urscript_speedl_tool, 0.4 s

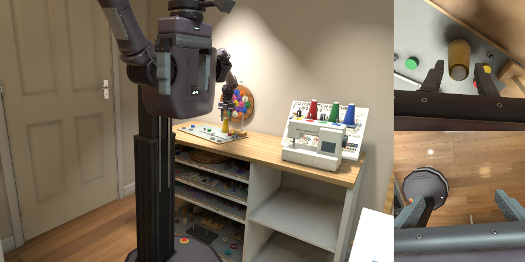R -21 50 537, 0 100 0, -59 0 -81, 110. L 214 392 1830, 0 100 0, 92 0 -40, 47. Base. Camera 1251, 1 25 97, 100 -3 0

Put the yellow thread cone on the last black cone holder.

speedl(in_tool([0.000, 0.001, 0.000, 0.00, 0.00, 0.00]), a=5) # right
rq_move(0) # right
speedl(in_tool([0.002, -0.001, 0.017, 0.00, 0.00, 0.00]), a=5) # left
rq_move(146) # left
set_base([0.000, 0.000, 0.000])
